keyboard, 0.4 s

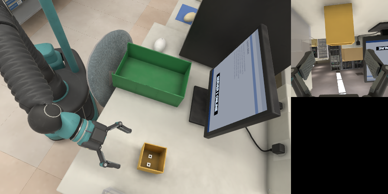R -4 519 91, 82 54 -20, 26 -4 96, 96. Camera 1357, 11 88 47, 99 -12 0

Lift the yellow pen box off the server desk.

> d13 f15 s8 k2 q2 l3
